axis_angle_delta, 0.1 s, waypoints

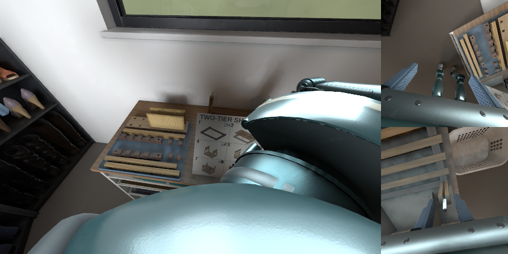R 108 -647 169, -1 0 -100, -77 -64 0, 40. L 527 169 436, 0 0 -100, 0 -100 0, 110. Base. Head -42 47. Camera 89 -53 611, 51 -46 -73, -67 -74 0

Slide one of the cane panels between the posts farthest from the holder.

right position: 2.7 1.6 7.0; rotation: 0.04 0.03 1.00 5.8; gripper: 2.2
left position: 0.0 0.0 0.0
base: 0.0 0.0 0.0
head: 0.2 0.0
